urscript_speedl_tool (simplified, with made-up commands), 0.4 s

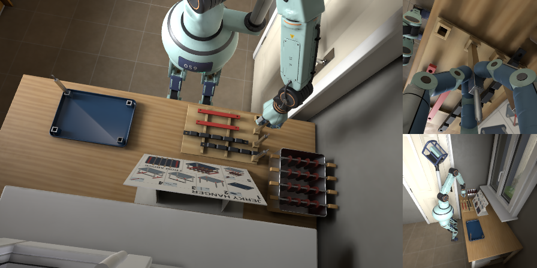R 340 868 338, 0 100 0, -14 0 -99, 5, tips 0 -6 145, 13 7 145, -10 4 145. Base. Camera 993, 10 95 31, 99 -10 0

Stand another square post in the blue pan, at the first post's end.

speedl(in_tool([0.000, 0.000, -0.025, 0.00, 0.00, 0.00]), a=5)
rq_move(255)
set_thumb([0.000, 0.000, 0.000])
set_index([0.000, 0.000, 0.000])
set_middle([-0.001, 0.002, 0.001])
set_base([0.000, 0.000, 0.000])
